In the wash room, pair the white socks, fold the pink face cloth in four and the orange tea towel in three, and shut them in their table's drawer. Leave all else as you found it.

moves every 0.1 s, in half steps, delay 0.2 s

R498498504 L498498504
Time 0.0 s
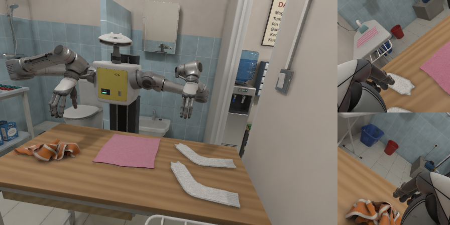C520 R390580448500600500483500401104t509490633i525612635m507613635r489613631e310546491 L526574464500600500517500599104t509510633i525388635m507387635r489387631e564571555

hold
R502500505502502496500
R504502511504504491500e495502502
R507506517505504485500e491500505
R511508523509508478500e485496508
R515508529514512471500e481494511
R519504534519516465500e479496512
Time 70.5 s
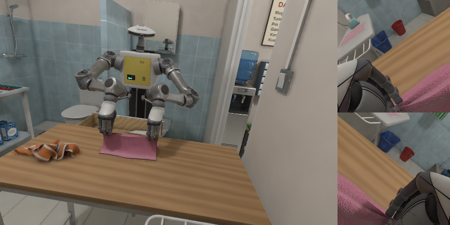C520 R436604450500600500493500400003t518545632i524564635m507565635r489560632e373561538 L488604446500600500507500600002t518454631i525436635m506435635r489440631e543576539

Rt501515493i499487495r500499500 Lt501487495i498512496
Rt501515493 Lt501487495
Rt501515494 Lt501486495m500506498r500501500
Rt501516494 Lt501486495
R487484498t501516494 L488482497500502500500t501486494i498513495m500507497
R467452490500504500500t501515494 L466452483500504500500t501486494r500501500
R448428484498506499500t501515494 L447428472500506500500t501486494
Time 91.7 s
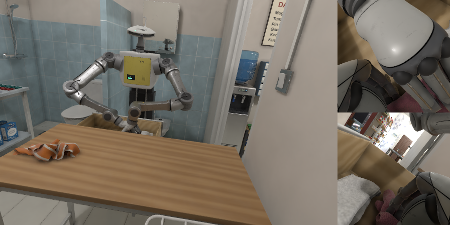C520 R457652532542591495590458489021t515531635i525568636m506569635r489569631e337586564 L454652510542591495590458489021t515468634i525431635m507431635r489432631e536581539

R485480504t500497500i500504500m500504500r500504500 L487480505t500502500i500496500m500496500r500496500
R472460507t500499500i500501500m500501500r500501500 L475460506i500499500m500498500r500498500
R463442507501506503500t499496500i500504500m500505500r500505500 L473440505500498504500t499504500i500496500m500495500r500495500
R461430508502514505500t500499500i500501500m500501500r500501500 L478426505500494509500t500501500i500499500m500499500r500499500
R462420510503522508500t499496500i500504500m500504500r500504500 L489418504501490516500t499503500i500496500m500496500r500496500e523468494
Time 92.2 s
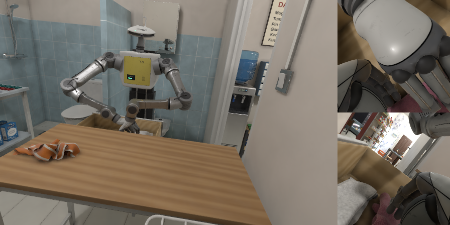C520 R451645532541591494590458487025t515530634i525571635m507571635r489571631e330582566 L450644511541591495591459489028t515472634i525428635m507427635r489427631e534579536

R462410510504530511500t500499500i500501500m500501500r500501500 L499412502500488522500t500501500i500499500m500499500r500499500
R462406510505536512500t499496500i500504500m500504500r500504500e468508542 L504406500501488525500t499504500i500496500m500496500r500496500
R461404508505536512500t500499500i500501500m500501500r500501500 L506404501503488526500t500501500i500499500m500499500r500499500
R458406500504536511500t499496500i500504500m500504500r500504500 L504406493503488526500t499504500i500496500m500496500r500496500
R457410492503536512500t499495500i500505500m500505500r500505500 L501414485501486525500i500497500m500497500r500497500
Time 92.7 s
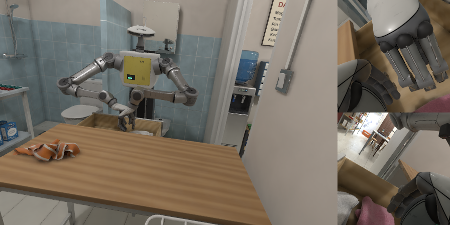C520 R440621534530595488586468461033t515526634i525575635m507575635r489576632e320583578 L448621511522597499597478498036t514475634i525423635m507423635r489423631e544570537

R461428479504538511500 L495434473502488519500i500497500r500497500
R467450462505538507500 L490458462501490512500t500501500i500499500m500499500r500499500
R469470445505538503500 L485478448499490506500t500501500i500499500m500499500r500499500
R470478434504538502500 L482488442498490504500t500501500
R470480430503538504500 L478490436498492504500
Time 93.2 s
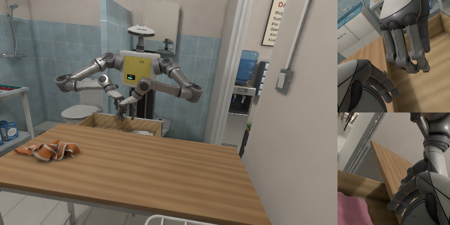C520 R429605526519597484570475432043t514521634i525580635m507580635r489581632e319579576 L446606503508600501599492509042t514478634i525420635m507420635r489419631e547566537

R469480427503538504500e517488470 L479490434498492504500t500501500
R470482425504538502500e519486469 L479492434498492504500
R470482425504538502500e522488468 L481492435498492504500t500501500
R470482425503538504500 L479492434498492504500
R469482427503538504500 L479492434496490503500
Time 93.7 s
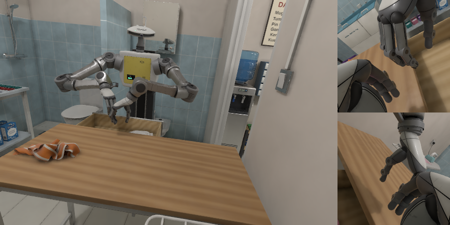C520 R420600506511598483542480412043t514521634i525580635m507580635r489581632e323576569 L440604485504600501599495516043t514479634i525420635m507419635r489419631e537564531

R470480425503538504500 L479492434496490503500
R470482425503538504500 L478492436498492504500i500499500m500499500r500499500
R470482425503538504500 L478492436498492504500
R470482425504538502500e536480462 L479492434496490503500
R472484433502534501500e535478464 L482492440496492503500
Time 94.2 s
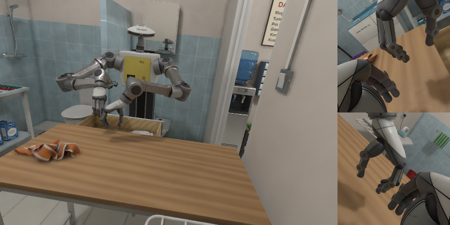C520 R411596485503599484509484402043t514521634i525580635m507580635r489581632e332573559 L434603466501600501597498524044t514479634i525419635m507419635r489418631e524561526

R476484444501530503500 L484494450497494501500
R485490466501520503500 L490494471497496501500
R497494488
hold
R501498503
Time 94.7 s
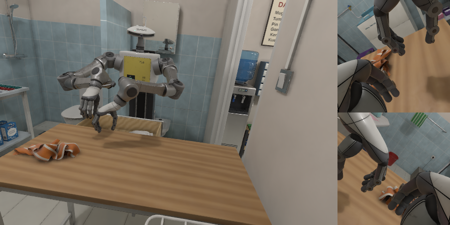C520 R406593473499599487487487402043t514521634i525580635m507580635r489581632e338569553 L430602455500600500596500529045t514479634i525419635m507418635r489418631e515559524

hold
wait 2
R502500501
hold
hold
R501498503
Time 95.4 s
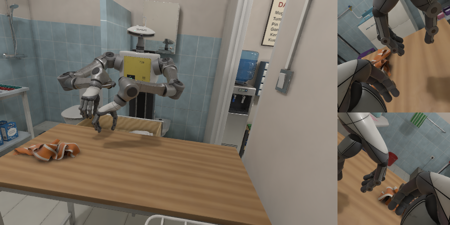C520 R406593473499599486488486402043t514521634i525580635m507580635r489581632e338569553 L430602455500600500596500529045t514479634i525419635m507418635r489418631e515559524

B505496500
B514487500
B525476500
B535468500
B540464500
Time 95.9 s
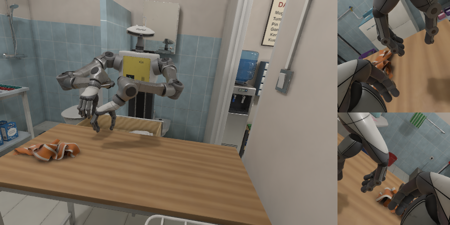C520 R402592469498599486488486402043t514521634i525580635m507580635r489581632e332569548 L426601451499600500596501529045t514479634i525419635m507419635r489418631e509559519

B541463500
B538465500
B531472500
B521481499
B509491499
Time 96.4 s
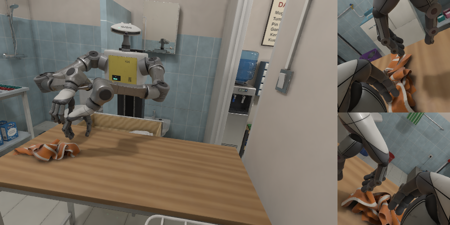C520 R379594450499599486488486402043t514521634i525580635m507580635r489581632e312569531 L403602432500600500596500529045t514479634i525419635m507418635r489418631e489559501

hold
hold
hold
hold
hold
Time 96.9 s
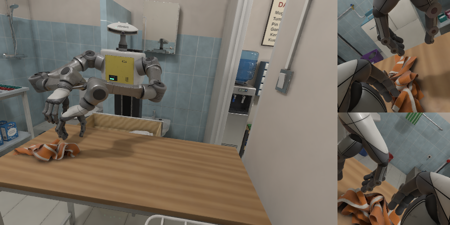C520 R378593449498599486488486402043t514521634i525580635m507580635r489581632e309569529 L402601431500600500596500528045t514479634i525419635m507418635r489418631e487559499

hold
hold
hold
hold
R499502502495514493500
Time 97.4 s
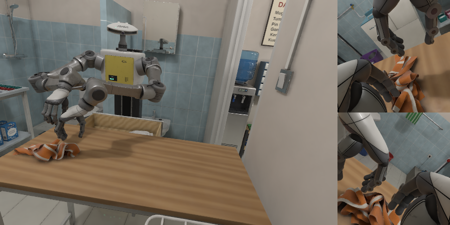C520 R377593448499599486487486402043t514521634i525580635m507580635r489581632e309569529 L401601431500600500596500528045t514479634i525419635m507418635r489418631e486559499

R498504504488526488500
R499506506486532484500
R501506507486532484500
R500506504486532484500
R500508504485532486500
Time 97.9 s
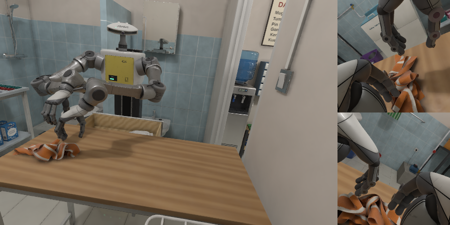C520 R377594449505597477465480408043t514521634i525580635m507580635r489581632e312577531 L401602431500600500596500528045t514479634i525419635m507418635r489418631e486559499

R500508504485532486500 L501498503
R502506505487532485500e525528503
R499506506487532485500 L502498505
R500506504485532486500
R502508505485532486500
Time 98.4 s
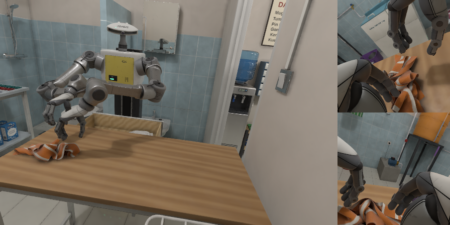C520 R377596449510592462437476426043t514521634i525580635m507580635r489581632e318586533 L401602431500600500596500528045t514479634i525419635m507418635r489418631e487559499

R502508505487532485500
R500508504486532484500e534522503
R500508504486532484500
R500508504486532484500
R502506505486532487500
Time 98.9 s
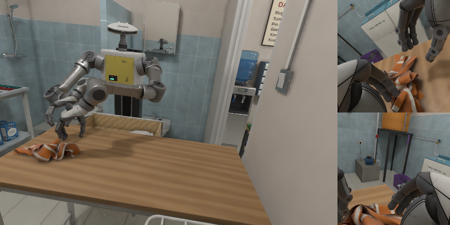C520 R377599449510584447415479452043t514521634i525580635m507580635r489581632e327593535 L402602431500600500596500528045t514479634i525419635m507418635r489418631e487559499

R502506505486532487500
R502506505487530485500
R503504504491520491500
hold
L500498504
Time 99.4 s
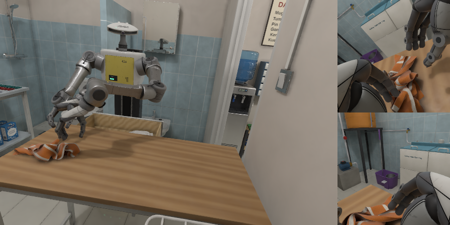C520 R377600449504577436403487478043t514521634i525580635m507580635r489581632e337599536 L402602431500600500596500528045t514479634i525419635m507418635r489418631e487559499

hold
hold
hold
R499496502
hold
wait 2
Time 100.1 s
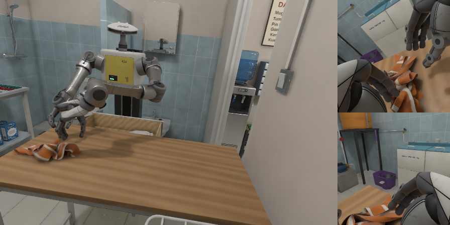C520 R377600449504577436403486478043t514521634i525580635m507580635r489581632e337599536 L402602431500600500596500528045t514479634i525419635m507418635r489418631e487559499

R502526472500502500500e506494492 L500538496500502500500
R507554445500504500500e520492487 L503576490
R507562441e525494490 L503586490500502500500
R505552453e521496494 L503570495
R501536471e513498495 L501548503
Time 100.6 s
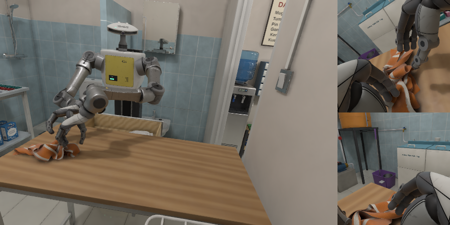C520 R378609440502577436403486480043t514521634i525580635m507580635r489581632e340598534 L402614429500600500596500527045t514479634i525419635m507418635r489418631e484564500

R500522482 L500532504
R500512491 L498516504
L501512503
hold
Rt500502500i500498500m500498500r500498500 Lt500498500i500500501m500500501r500502500
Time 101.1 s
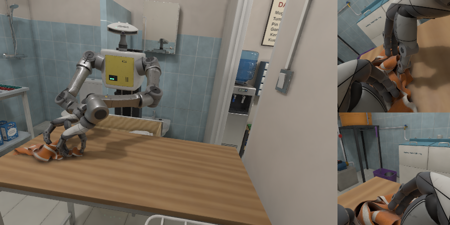C520 R379615435502577436403486480043t514521634i525580635m507580635r489581632e342597533 L402621429499600499596501527043t514479634i525420635m507420634r489418631e482568501

Rt500505500m500499500r500495500 Lt500497500m500499501r500505500
Rt501510498i500495499m500497499r500494500 Lt501489498i500504500m500501500r500506500
Rt500502500i500499500m500499500r500498500 Lt500499500i500499500m500499501r500501500
Ri500499500m500498500r500499500 Lt500494499i500504499m500501500r500502500
Ri500501500m500501500r500499500 Lt499503501i500500501m500499501
Rt500508498i499495499m500498499r500496500 Lt500501501i500502501m500503501r500501500
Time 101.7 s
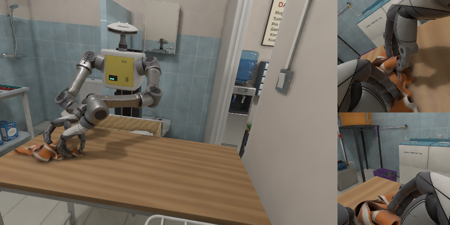C520 R379615435503577436403486480034t515527634i525577635m507578635r489576632e342597533 L401621429498600499596502527036t515473634i525422635m507421634r489423631e482568501

Rt501518496i499490498m500495499 Lt500494499i500503500m500501501r500502500
Rt500499500i500499500m500497500r500501500 Lt501483496i499508498m500504500r500502500
Rt499502500i500499500r500499500 Lt500501500i500502500m500501501r500499500
Rt500506499i500497500m500497500r500497500 Lt499504501i500500501r500501500
Rt501518495i499490498m500495499 Li500497501m500502501
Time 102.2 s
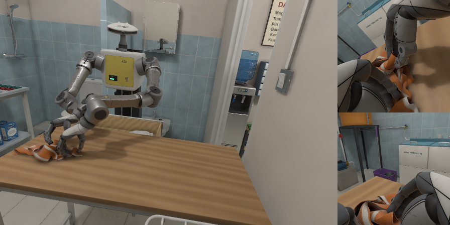C520 R379615435503577436403486480026t516532633i524573634m507575635r489574632e342597533 L401621429498600499596502527023t516464632i524425634m507425634r489425631e482568501

Rt501516495m500495499 Lt500495499i500501500m500501500r500503500
Rt500507498m500496499r500497500 Lt501484496i499507498m500503499
Rt498499501i500499500m500498500r500497500 Lt500500501i500502501m500502501r500502500
Rt498497502i500500501r500497500 Lt499504502i500502501m500503501r500502500
Rt498496502i501501501r500498500 Li501496501
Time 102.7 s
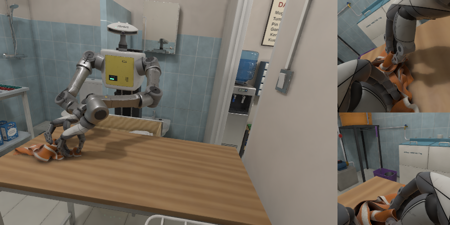C520 R379615435503577436403486480004t518546630i524564633m507569634r489568632e342597533 L401621429498600499596502527019t517462632i524427634m506426634r489427631e482568501

Rt498496502i501502501m500500501r500498500 Lt500496499i500502500m500501500r500503500
Rt499498501i501500500m500499500r500497500 Lt501486496i500506498m500503499
Rt499501500i500499500 Lt500499500i500502501m500502501r500502500
Rt499502500 Li500503501m500503501
Rt499500500m500499500 Li500497501m500503501
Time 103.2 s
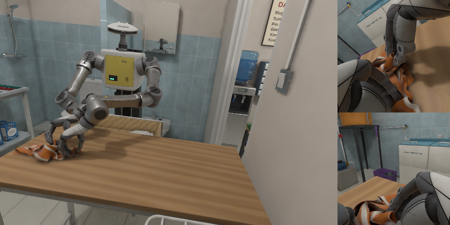C520 R379615435503577436403486480008t517542632i525565634m507568634r489564632e342597533 L401621429499600499596502527016t517461633i525428634m506429634r489431631e482568501

Rt499498501i500501501r500499500 Lt500497499i500501499m500501500r500502500
Rt499497501m500500501 Lt501487496i500506498m500502499
Rt499497501i500502501 Lt502479493i499511497m500504498r500502500
Rt499497501i500501500r500499500 Lt502481494i499511498m500505499
Rt499500500i500499500m500499500 Lt500487495i499509498
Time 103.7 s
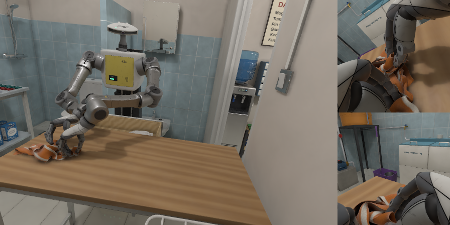C520 R379615435503577436403486480010t517540633i524565635m507568635r489563632e342597533 L401621429499600499596501527009t518456631i525432634m506432634r489433631e482568501

Rt500505498i500496499m500498499 Lt500490496
Rt501510497i499494498m500497499 Lt500490496i499508498m500504499r500502500
Rt500508497m500497499r500499500 Lt500490496m500505499
Rt500507498i500496499 Lt500490496
R499496502t501513495i499493498m500496499 L505508504t500489496r500501500
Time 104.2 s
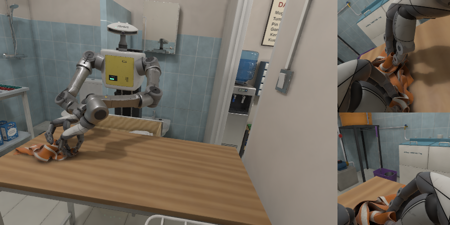C520 R379615435503577436403486480002t518545632i524562634m507565634r489562632e342597533 L401621429499600499596501527002t518452631i524435634m507433634r489435631e482568501

Rt501514495 L505506504t500489495i499508497
R500494500t501514495i499492497m500496499r500499500 L503504504t500489495m500504499r500501500
R500494500t501514495i499491497m499496499 L503502504t500489495i499509497m500504499
R501494503t501514494i499490497m499495499r500498500 L503500504t500489496
R501494503t501514494 L503498504t500489496
Rt501515494i499489496m500495498 L501498503t500489496m500503500r500501500
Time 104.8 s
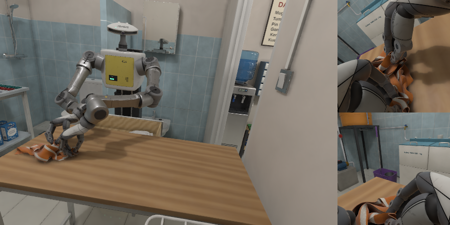C520 R379614435503577436403486480000t518547632i524563635m506564634r489561632e342597533 L402621429499600500596501527000t519451631i524435634m507436633r489436631e482568501

Rt501515494r500499500 Lt500489495
Rt501516494i499488496m500495498 Lt500489495i499510497
Rt501516493 Lt500489495r500501500
Rt501516493i498488496r500499500 Lt500489495m499503499
Rt501516493m500494498 Lt500488495r500501500
R499496502t501516493 L501496503t500488495
R495482502t501517493r500499500 L505478503t500488495i499510497
R489464504t501517493 L508454502t500488495r500501500
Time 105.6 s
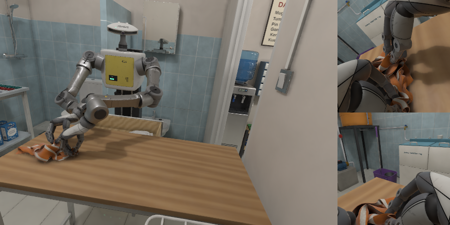C520 R379614435503577436403486480000t518546633i525562635m506563635r489558632e342597533 L402621429500600500596500527000t519451631i524435634m506438633r489438631e482568501

R485444504t501517493 L513424502t500488495i499511497
R481428506t501517493e482474482 L520402501t500488495
R479420506t501517492i498487495e481468480 L522392500t500488494m500503499
R480422504t501517492e485468480 L518396500t501487494i499511496r500501500
R488452503t501517492 L510436503t501487494
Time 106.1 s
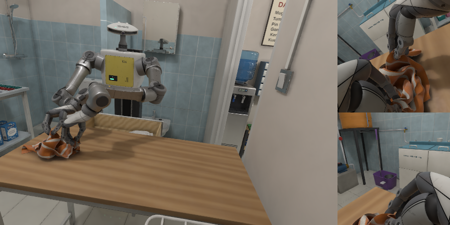C520 R375599435503577436403486479000t518546633i525562635m506563635r489558632e338592530 L406601428500600499596500527000t519451631i524435635m506438633r489439631e488559499

R496482503t501517493 L504476502t501487494
Rt501517493 Lt501487494
Rt501517493 Lt501487494
Rt501517493 Lt501487494
Rt501517492m500494497 Lt501487494
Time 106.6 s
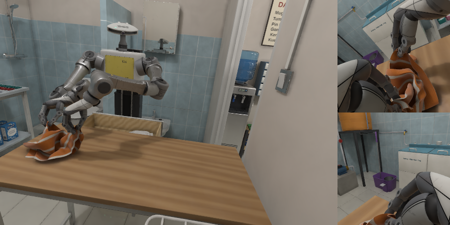C520 R373593435503577436403486480000t518546633i525562635m506563635r489558632e337590528 L408593428500600500596500527000t519451631i524436635m506439633r489440631e489554498

Rt501517492 Lt501487494
Rt501517492 Lt501487494
Rt501517493 Lt501487494
Rt501517493 Lt501487494
Rt501517493e485480490 Lt501487494
Rt501517493e461450479 Lt501487494
Rt501517493e450428471 Lt501487494
Rt501517493e452418470 Lt501487494
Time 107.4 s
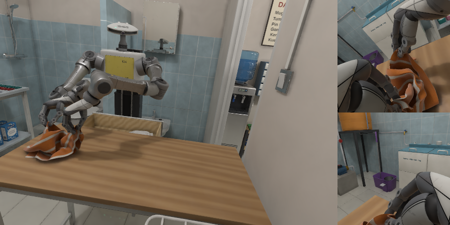C520 R374593436502577436403486480000t518546633i525562635m507562635r489558632e333585527 L408593428500600500596500527000t519450631i524436635m506439633r489440631e489554498

R499496502t501517493e459412469 Lt501487494
Rt501517493e468406471 Lt501487494
Rt501517493e476402473 Lt501487494
R500494504503498499500t501517493e483402476 L502494505500498500500t501487494
R498486517509492509500t501517493e487424485 L507474517499490502500t501487494
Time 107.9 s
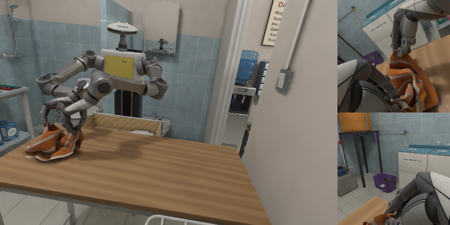C520 R373593435502576435403486480000t518546633i525562635m507562635r489558632e323562519 L407593428500600500596500527000t519450631i524436635m506439633r489440631e489554498

R502474528518484518500t501517493e487448494 L514452531498482504500t501487494
R506466534520480523500t501517493e488454497 L517442537496478505500t501487494
R506466534520478523500t501517493e491448496 L517442537497476505500t501487494
R504470533520480523500t501517493e493448496 L516442537497476505500t501487494
R504472533520480523500t501517492 L516444537497476505500t501487494
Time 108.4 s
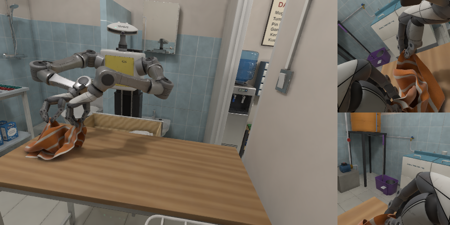C520 R374588441499583444409476467000t518546633i525562635m507562635r489558632e319545517 L410583434497600497592503540000t519450631i525436635m506439633r489440631e501553501

R504472533520480523500t501517492r500499500 L516444537497476505500t501487494
R505472536520480523500t501517492 L517442537497476505500t501487494
R505472536520480523500t501517493e498460499 L517444537497478505500t501487494
R505474536520480523500t501517493e503442499 L517444537498478504500t501487494
R506476534519480525500t501517493e507430499 L517446539498476504500t501487494
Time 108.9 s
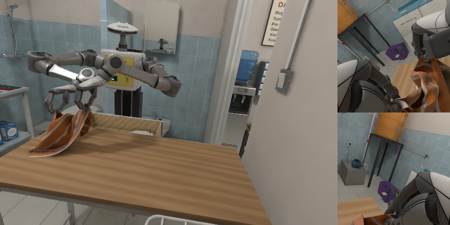C520 R374581450489590459423466446000t518546633i525562635m507562634r489557632e318534517 L415568443493600493580509559000t519450631i525436635m506439633r489440631e511550504

R505476536518480522500t501517493e505426503 L517448539497476505500t501487494
R504476538519478516500t501517492e497430510 L517450539498476504500t501487494
R501476538518474509500t501517492e478446518 L516446541500474500500t501487494
R499478539517470502500t501517492e461466525 L515450543503472499500t501487494
R499478539518468495500t501517493e452474530 L514448540503472499500t501487494
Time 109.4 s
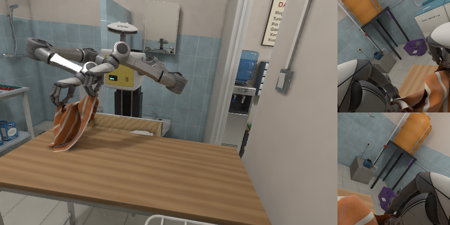C520 R376575460479593471443464426000t518547633i525562635m507562634r489557632e317516519 L419554453491599489564514575000t519450631i525436635m506439633r489440631e516544506

R499480539517468493500t501517493e450478534 L514450540503472499500t501487494
R500482540516468494500t501517493e450484534 L516450541504470497500t501487494
R500482540516468494500t501517492e450498534 L517454542504470497500t501487494
R500482540516468494500t501517492e450502534 L518452545504470497500t501487494e496448500
R500484540516468494500t501517492e454496535 L518452545504472497500t501487494e503428504
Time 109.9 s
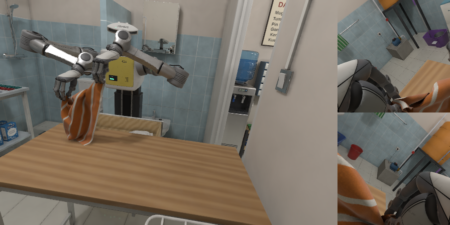C520 R376570471489597480467478408000t518547633i525562635m507562634r489557632e304510527 L424542463494599489541512590000t519450631i525436635m506439633r489440631e516534505

R500484540516468494500t501517493e460488536 L517452544502472496500t501487494e507410512
R500484540516468494500t501517493 L518454545501470498500t501487494e511404519
R501486538516470494500t501517493 L519454543503470499500t501487494e508402524
R501488534515474496500t501517493 L517458537503476499500t501487494e506414525
R500492527513478495500t501517493 L513466528503480499500t501487494e501434521
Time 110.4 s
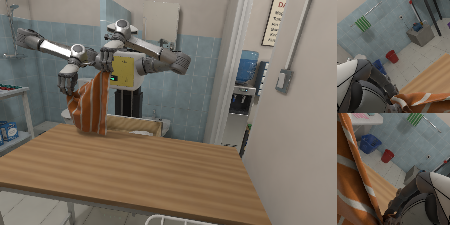C520 R377567481497600493496493400000t518547633i525562635m507562634r489557632e293507537 L429530475498599490515511598000t519450631i525436635m506439633r489440631e518511509

R499496515508488497500t501517493 L508480515t501487494e498462513
Rt501517492 L504492506t500488495
Rt501517492 Lt500488495
R499500502500500500500t501517492 Lt500488495
Rt501517493 Lt500488494
